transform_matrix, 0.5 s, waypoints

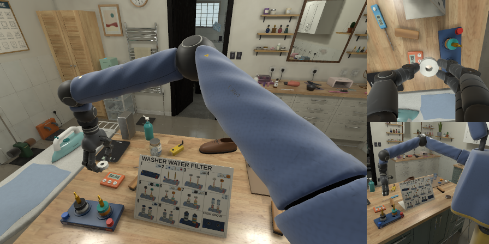R 790 194 229, 0 0 -100, -82 58 0, 39, tips 0 -31 177, 15 31 178, -15 32 178. Base. Camera 146 -25 787, 83 -22 -51, -25 -97 0
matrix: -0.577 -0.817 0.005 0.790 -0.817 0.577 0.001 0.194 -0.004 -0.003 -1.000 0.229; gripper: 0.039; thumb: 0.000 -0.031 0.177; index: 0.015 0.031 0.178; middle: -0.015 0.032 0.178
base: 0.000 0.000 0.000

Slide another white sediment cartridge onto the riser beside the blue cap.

matrix: -0.575 -0.818 0.003 0.718 -0.818 0.575 0.005 0.313 -0.005 0.001 -1.000 0.191; gripper: 0.024; thumb: 0.000 -0.020 0.174; index: 0.015 0.022 0.176; middle: -0.015 0.024 0.176
